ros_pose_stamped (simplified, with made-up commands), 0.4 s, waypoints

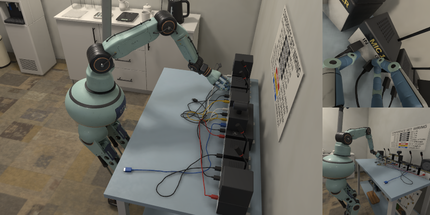R 637 317 53, 83 1 -55, 26 -89 37, 25, tips 0 -50 147, 3 -6 144, -3 5 145. Base. Camera 596 -1158 1027, -20 76 -62, 97 25 0
pose: {position: {x: 0.6365, y: 0.3171, z: 0.0533}, orientation: {x: 0.856, y: 0.206, z: 0.462, w: 0.104}}
gripper: {position: 0.0255}
thumb: {thumb_x: 0.0000, thumb_y: -0.0497, thumb_z: 0.1470}
index: {index_x: 0.0035, index_y: -0.0059, index_z: 0.1437}
middle: {middle_x: -0.0026, middle_y: 0.0050, middle_z: 0.1452}
base: {forward: 0.0000, left: 0.0000, turn_left: 0.000}

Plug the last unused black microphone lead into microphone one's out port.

pose: {position: {x: 0.6041, y: 0.3218, z: 0.0503}, orientation: {x: 0.857, y: 0.229, z: 0.448, w: 0.114}}
gripper: {position: 0.0237}
thumb: {thumb_x: 0.0000, thumb_y: -0.0507, thumb_z: 0.1470}
index: {index_x: -0.0007, index_y: -0.0081, index_z: 0.1411}
middle: {middle_x: 0.0017, middle_y: -0.0017, middle_z: 0.1417}
base: {forward: 0.0001, left: 0.0001, turn_left: 0.000}
